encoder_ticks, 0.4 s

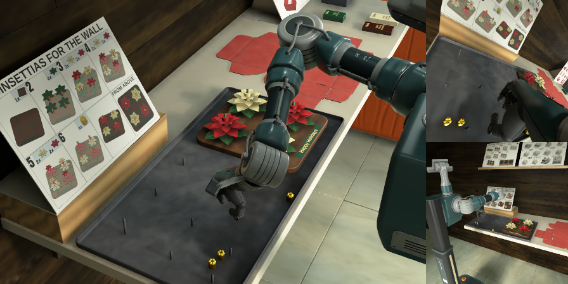R joints 94 19 -111 122 57 -99 137, 435 -9 97, 0 -1 -100, 85 -52 1, 14, tips 17 27 106, 17 68 108, 6 43 74, -10 41 66, -21 40 59. Torso joints 732. Base. Camera 32 806 955, 38 -71 -60, -88 -47 -1
3118,2269,780,3441,2694,922,3608,14,17,27,106,17,68,108,6,43,74,-10,41,66,-21,40,59,732,0,0,2048

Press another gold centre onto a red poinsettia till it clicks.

3067,2132,759,3348,2648,957,3590,14,17,26,106,17,68,107,6,44,74,-10,41,66,-22,40,58,732,0,0,2048
